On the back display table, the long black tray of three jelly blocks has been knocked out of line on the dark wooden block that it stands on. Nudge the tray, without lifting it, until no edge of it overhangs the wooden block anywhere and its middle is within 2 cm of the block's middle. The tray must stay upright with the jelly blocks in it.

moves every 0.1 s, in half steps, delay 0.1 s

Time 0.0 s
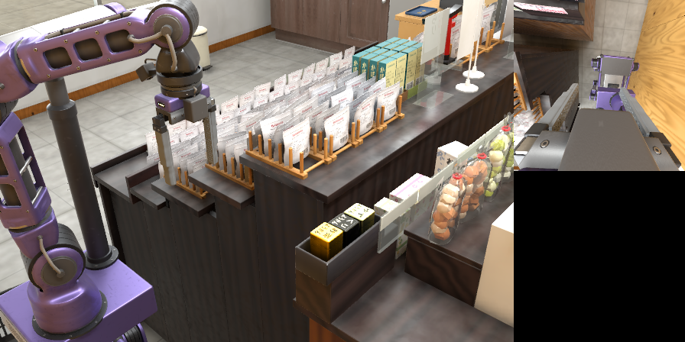C531 R468616446499600500430499429080e385580453

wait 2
Re499502488
Re500502480
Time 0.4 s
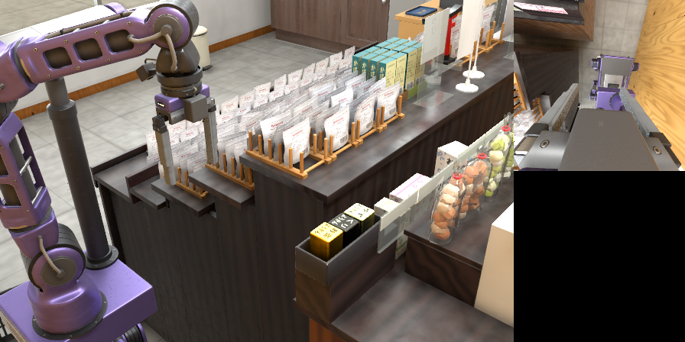C531 R468616446499600500430500429080e385580453

Re500502478
Re501502476
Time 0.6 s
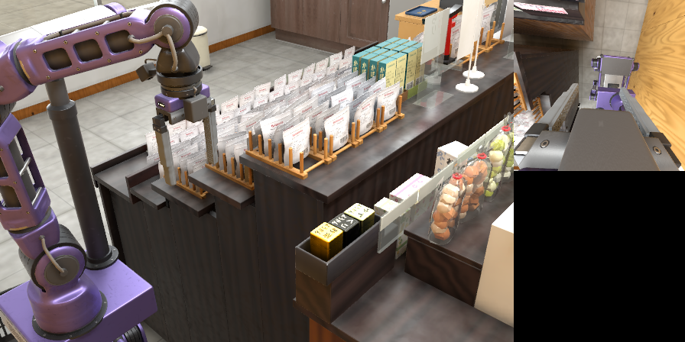C531 R468616446499600500430499429080e385580451

Re501504474
Re501504474
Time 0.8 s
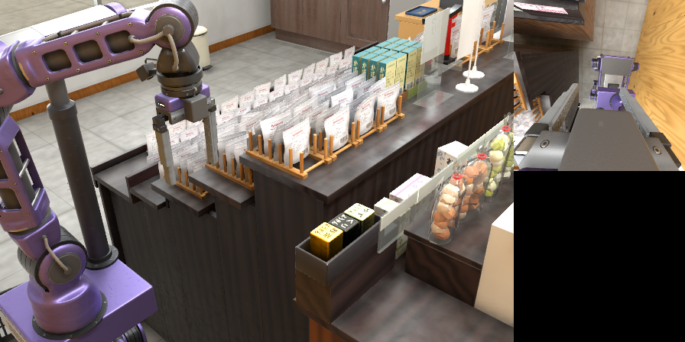C531 R468615446499600500430500429080e385581448

Re501506472
Re504506468
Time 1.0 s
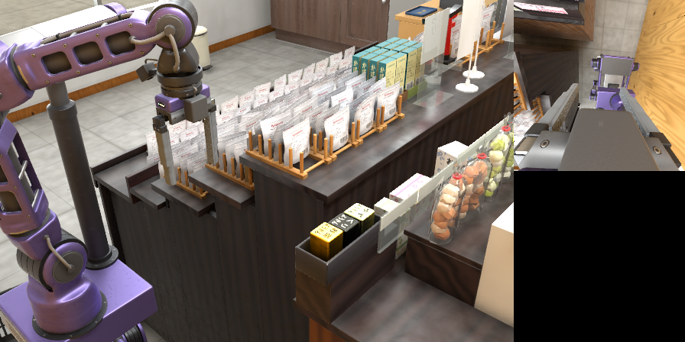C531 R468616446499600500430500429080e385581445

R500502500500500500460e506508466
R507504495498494500460e508504479
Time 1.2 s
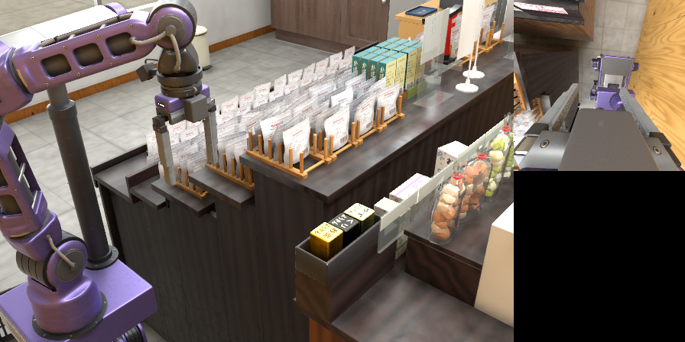C531 R468615446499600500430499429080e385582442

R514510487496486502466e513500495
R527520475492470503500e521496510
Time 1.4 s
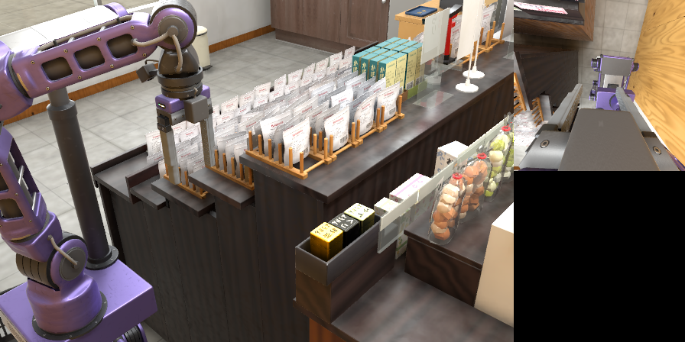C531 R468616446499600499431499428057e386582439

R541530462486454502500e528496517
R552538450480438502500e534496524
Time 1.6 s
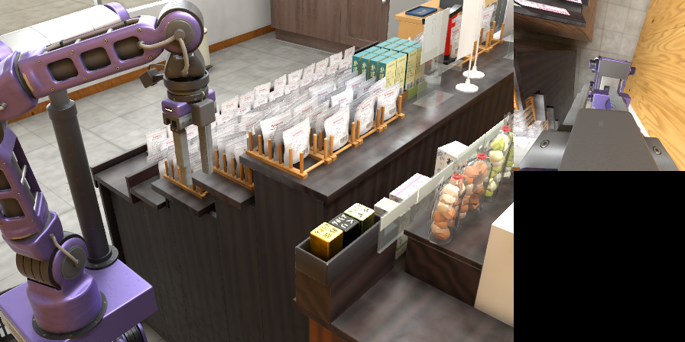C531 R471618443498600496439496421038e388582440

R561542442477430503500e536496524
R565544439475426503500e537500508
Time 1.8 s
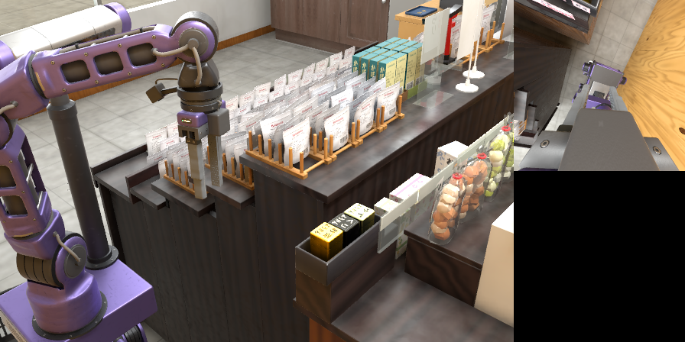C531 R476622438499599489458490410038e392582443

R569546437475424503500e533508476
R569546437475424503500
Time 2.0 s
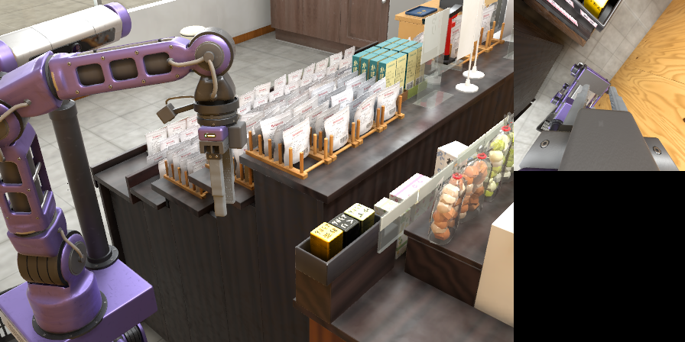C531 R483627431501598481484481403038e396581444

R571548438475424503500
R571546440475424503500e527528421
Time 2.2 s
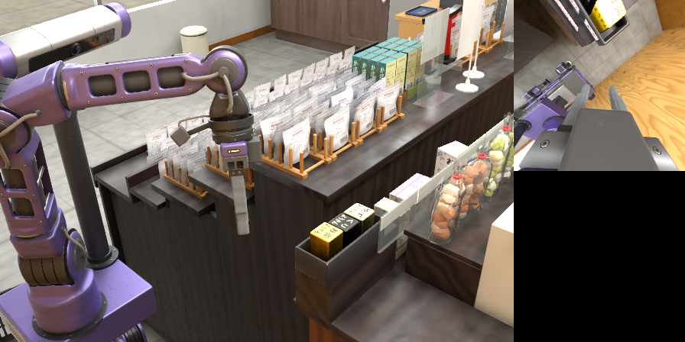C531 R491632425506596473512473405038e399583439

R571546442477424503500
R566542447482434502500
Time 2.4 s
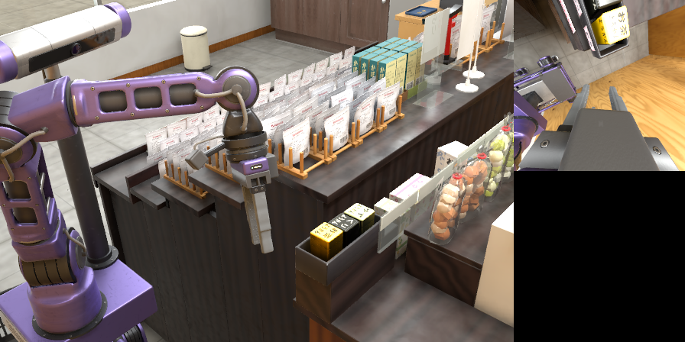C531 R498637418513594467539465415038e403586431

R555536456484450500500
R540526468490470501500
